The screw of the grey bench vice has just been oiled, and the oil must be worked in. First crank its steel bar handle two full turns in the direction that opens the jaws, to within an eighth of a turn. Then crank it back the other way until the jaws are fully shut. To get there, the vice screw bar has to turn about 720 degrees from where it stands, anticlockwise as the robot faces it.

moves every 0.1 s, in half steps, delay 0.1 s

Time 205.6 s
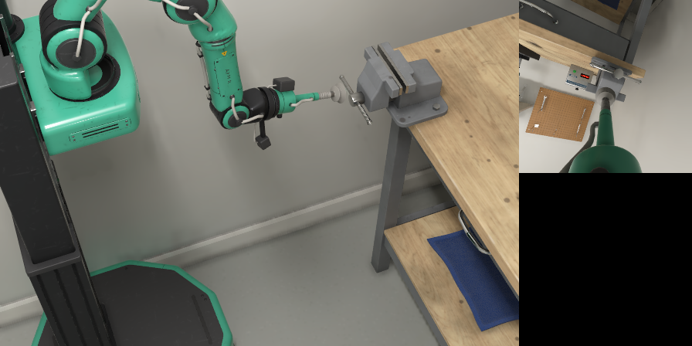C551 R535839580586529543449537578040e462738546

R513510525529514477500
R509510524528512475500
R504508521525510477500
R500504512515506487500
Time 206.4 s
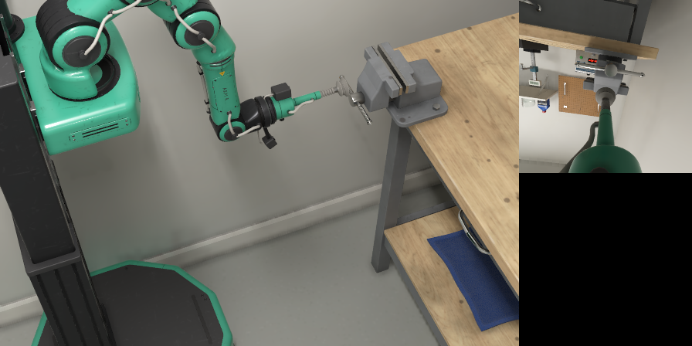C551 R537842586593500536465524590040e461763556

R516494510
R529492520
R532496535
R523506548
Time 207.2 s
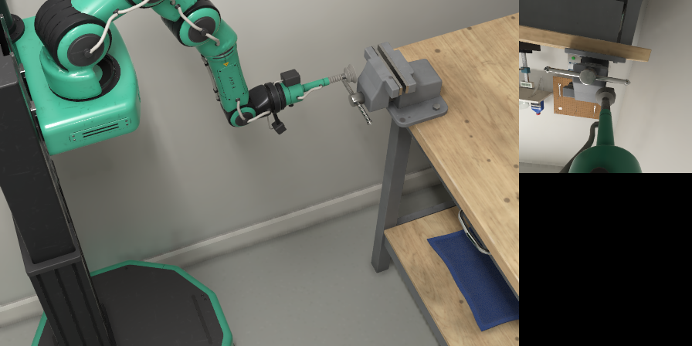C551 R542847601593500536465524590040e460768564

R496592497
R504600470
R518592434499500504500
R529562410
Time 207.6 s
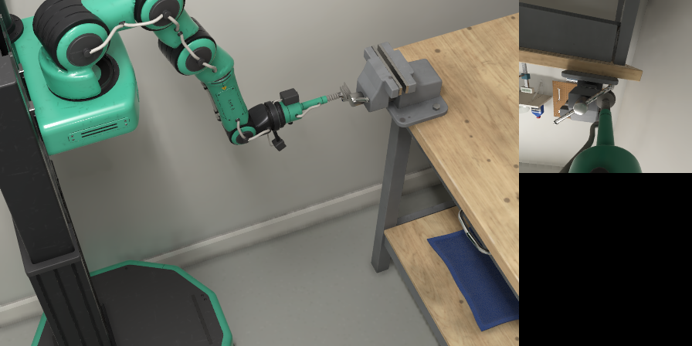C551 R543864601593499536465524590040e457787563

R534518393
R534476393
R530434412
R521408439
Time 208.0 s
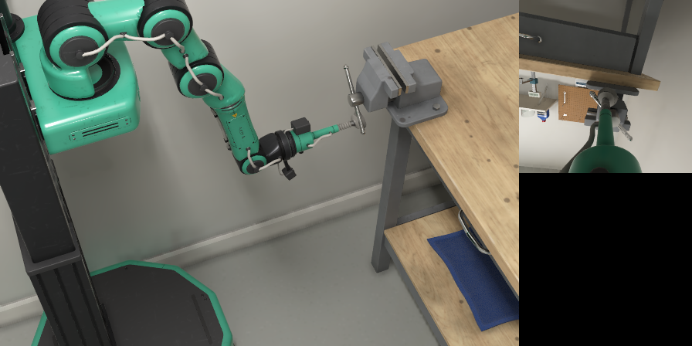C551 R549866582593501536465524590040e461791551

R508390481
R494386519
R482396560
R460442584
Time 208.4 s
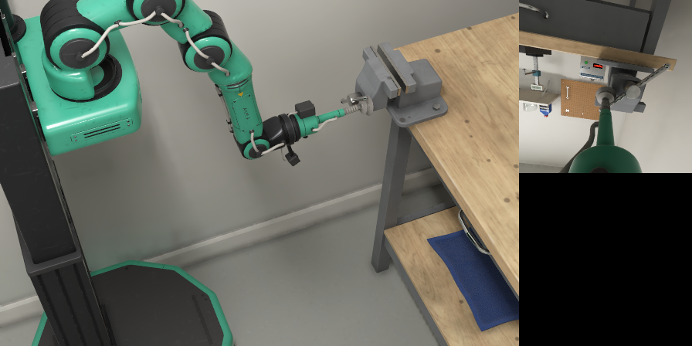C551 R550846581593501536465524591040e466771549

R457486597
R459524602
R465566581
R473592554
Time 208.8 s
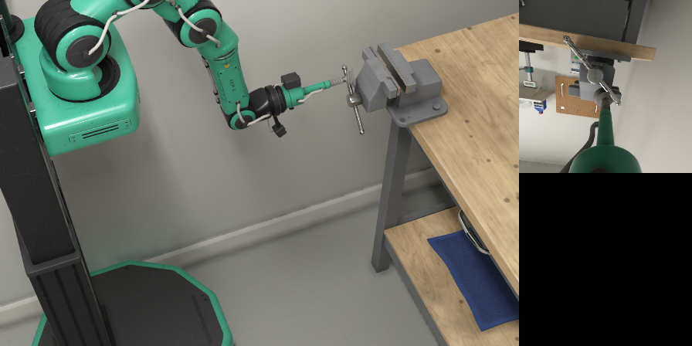C551 R542845599593499536466524591040e461767562

R488606508
R505608466
R519590426
R527564401e502556429
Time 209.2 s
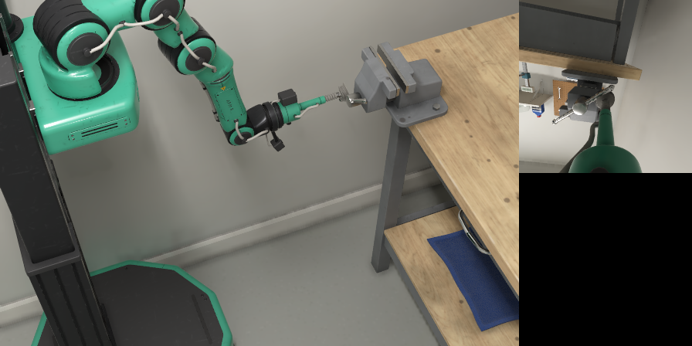C551 R542863600593498536465524591040e457787564

R533520390e517510428
R535478391
R528438412
R518412440
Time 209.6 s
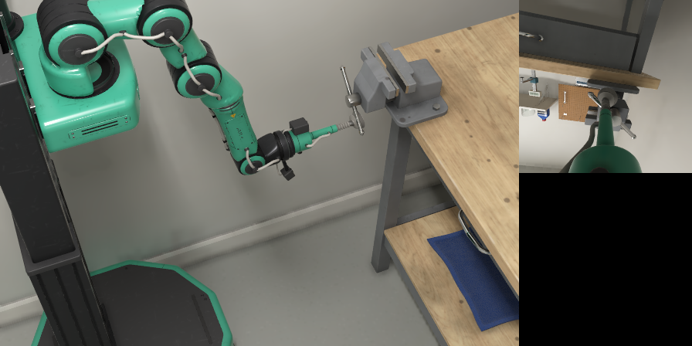C551 R548865581593500537465524590040e461790551

R503398484
R489392524
R473410562
R464440586
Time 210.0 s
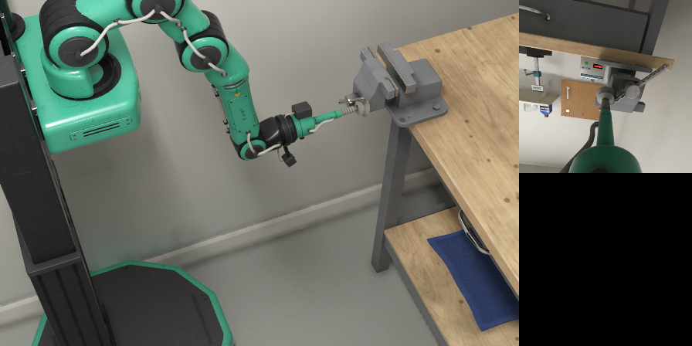C551 R548846580593501536465524591040e465770549

R458490595
R459530598
R463556580
R473560552
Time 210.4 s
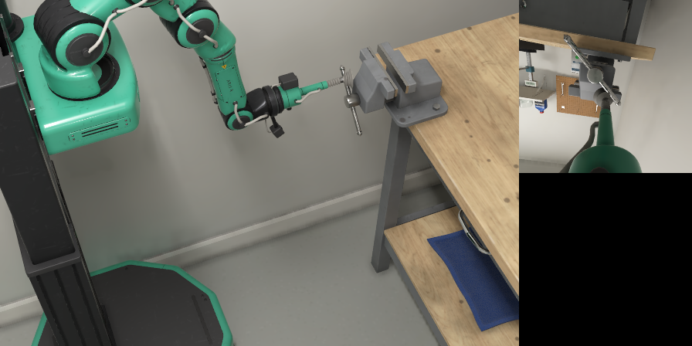C551 R541845599594499535466524591040e460767562

R489532514
R501486486
R516450452
R526444422
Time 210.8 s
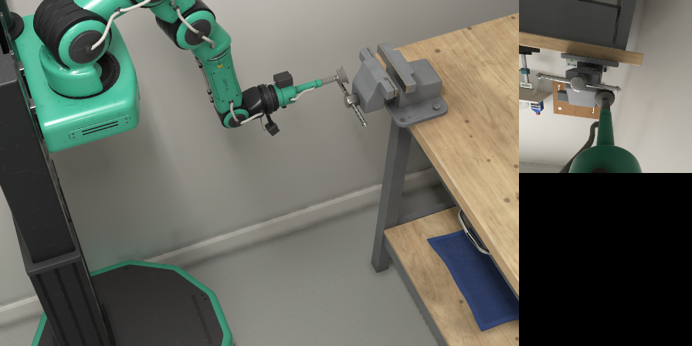C551 R539847602593500536465524591040e457772565

R534468403e524472432
R539506398
R532538413
R520552441
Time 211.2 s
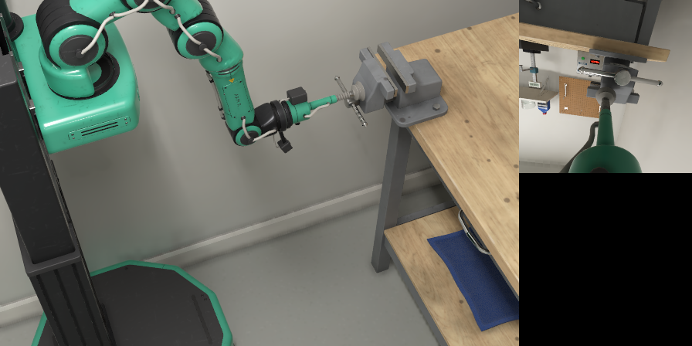C551 R547844582593500536465524591040e463766553

R508542469
R503520486
hold
hold
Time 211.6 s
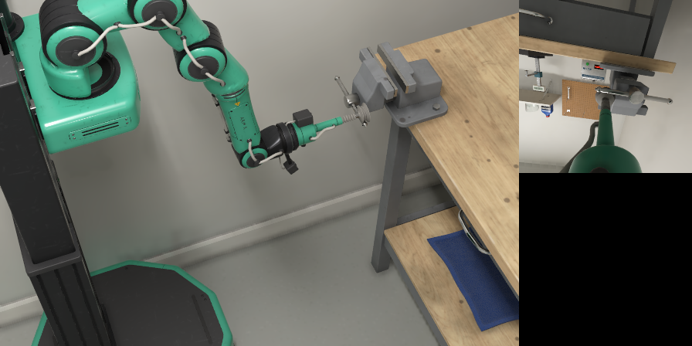C551 R549851576593500536465524591040e464774547

hold
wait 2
R498496498
hold
hold
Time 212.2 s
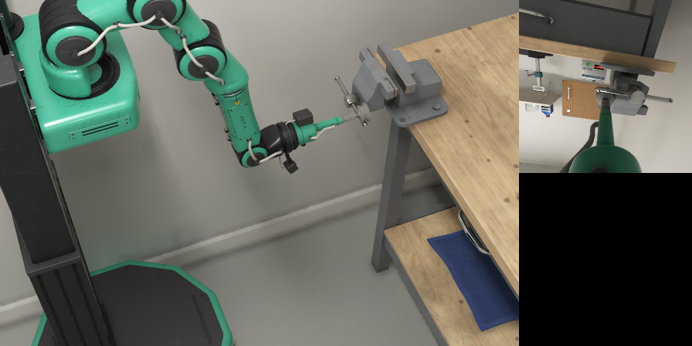C551 R549851576593500536465524591040e464774547

hold
R498530498
R498564502
R487590524
R477594552
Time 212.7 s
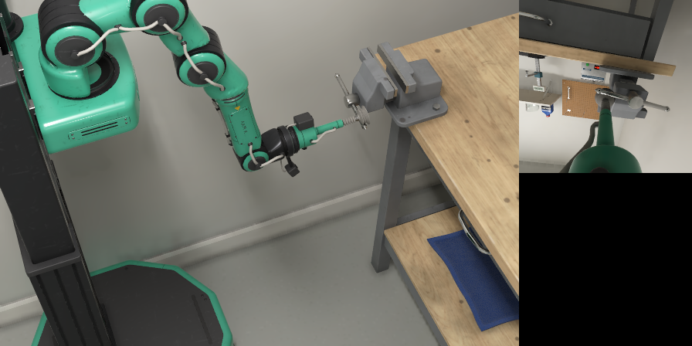C551 R549856576593499536465524591040e464780547

R465568583
R455532601
R456480603
R463440590
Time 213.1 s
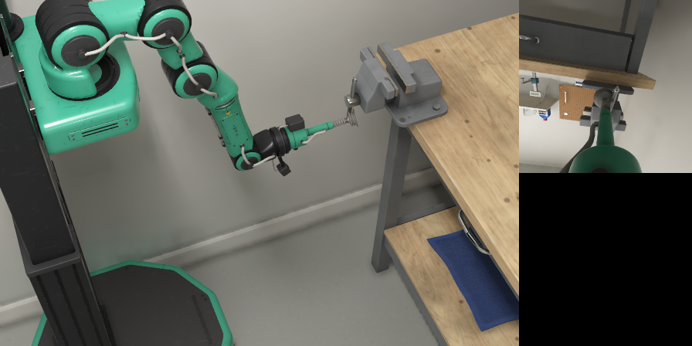C551 R544868590594499535466523591040e457793556

R480406555
R495390524
R513382484
R521408437
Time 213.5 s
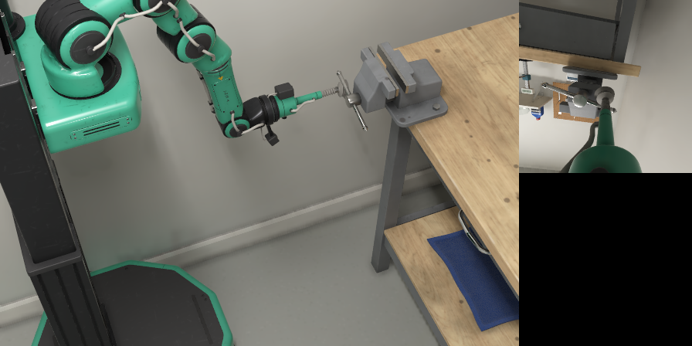C551 R540854602593501536465524591040e457776565

R539438408
R551476392e560480439
R541534392
R537570412
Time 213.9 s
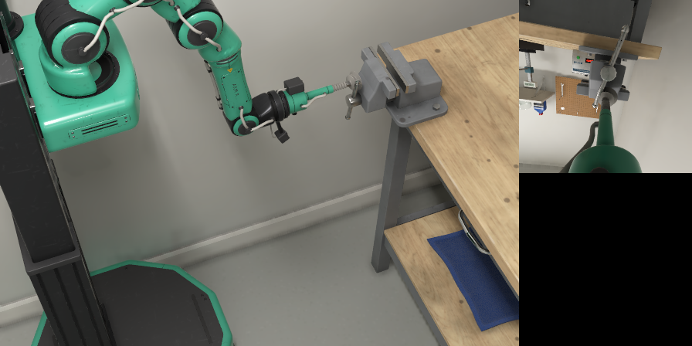C551 R545842588593501537464524590040e464764555

R518596451
R500610492
R483604535
R467584573
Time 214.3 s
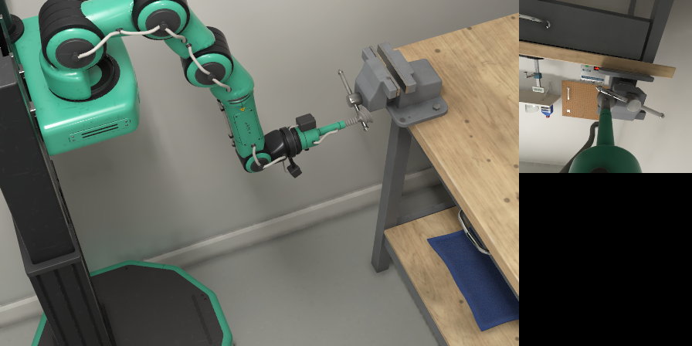C551 R551858577593498536465524591040e467782548

R458548593
R452508604
R459458598
R470416577
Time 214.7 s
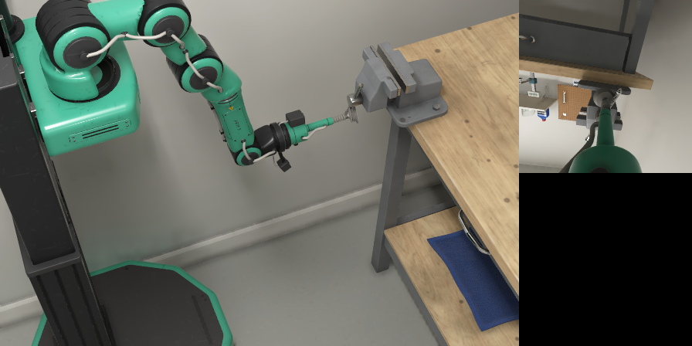C551 R544868593594500535466523591040e460791559

R488390536
R509372498
R520402443
R537432410e552438447
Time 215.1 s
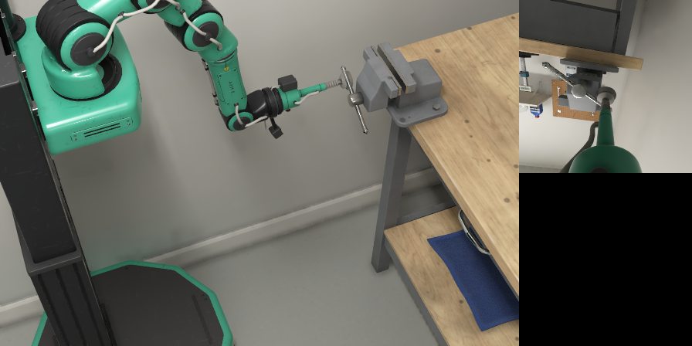C551 R541850602593501536464524590040e461771566

R547476393
R550522388
R535570411
R522596445
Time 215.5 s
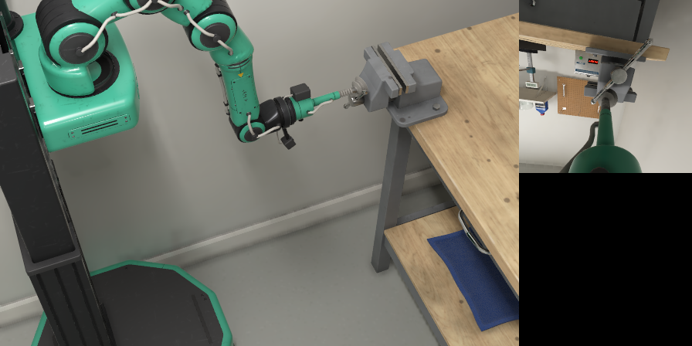C551 R549844584593500537464524590040e470766554

R502610488
R481612531
R467590569
R456556595
